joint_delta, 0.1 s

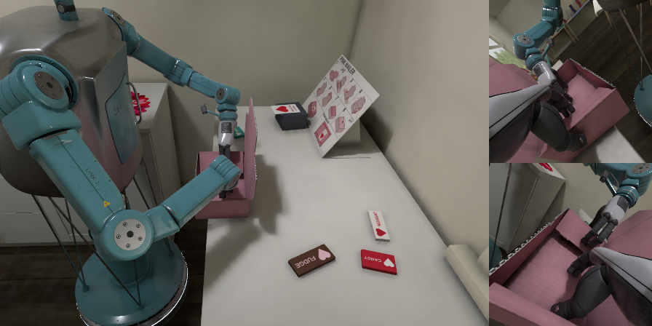R joints 38 32 -55 98 64 -60 -36, 417 -76 767, 0 1 -100, 16 99 1, 64, tips 16 5 124, 21 84 125, 4 86 125. L joints 46 35 -59 99 77 -62 -44, 417 72 806, 0 -5 -100, 0 100 -5, 46, tips 15 -16 124, 21 -77 126, 4 -79 126. Torso joints 296. Base. Camera 418 -768 1446, 6 79 -61, 100 -6 2

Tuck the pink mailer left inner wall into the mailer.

R494497496487499508489499t499502500i500502500m500500500 L502499500498499498500483t500493499i500505499m500502499 B500500500
